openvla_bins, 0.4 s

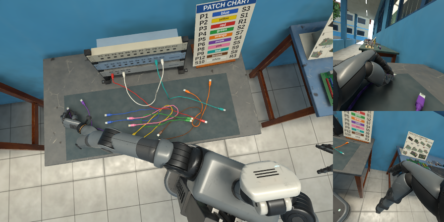R 730 228 942, -30 16 94, 20 -95 23, 96, tips 17 -13 122, 29 106 123, 6 107 125, -18 107 121. L -586 7 1197, -37 -63 69, 91 -11 39, 0, tips 17 -37 123, 24 -47 123, 6 -61 126, -14 -43 57. Base. Camera 1196, 0 -21 -98

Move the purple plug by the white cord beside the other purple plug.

128 128 128 128 128 128 255 128 128 128 128 128 128 128 128 128 128 128 128 128 129 130 128 128 128 0 128 128 128 128 128 128 128 128 128 128 128 128 128 128 128
